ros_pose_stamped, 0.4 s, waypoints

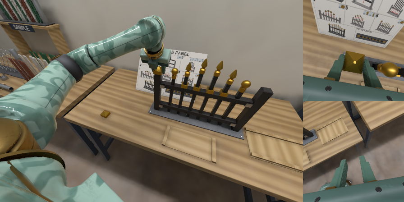R 408 -463 394, 50 0 -86, 0 -100 0, 28. L 607 310 272, 48 13 -86, 26 -96 0, 39. Base. Head 35 44. Camera 180 47 551, 59 42 -69, 58 -82 0
right_pose: {position: {x: 0.4084, y: -0.4628, z: 0.3937}, orientation: {x: 0.966, y: 0.000, z: 0.260, w: 0.000}}
right_gripper: {position: 0.0283}
left_pose: {position: {x: 0.6067, y: 0.3095, z: 0.2720}, orientation: {x: -0.957, y: -0.128, z: -0.258, w: 0.036}}
left_gripper: {position: 0.0391}
base: {forward: 0.0000, left: 0.0000, turn_left: 0.000}
head: {pan: 0.616, tilt: 0.764}

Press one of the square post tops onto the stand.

right_pose: {position: {x: 0.4080, y: -0.4626, z: 0.3940}, orientation: {x: 0.966, y: 0.000, z: 0.260, w: 0.000}}
left_pose: {position: {x: 0.6067, y: 0.3103, z: 0.2744}, orientation: {x: -0.958, y: -0.127, z: -0.255, w: 0.035}}
left_gripper: {position: 0.0561}
base: {forward: 0.0001, left: -0.0006, turn_left: 0.001}
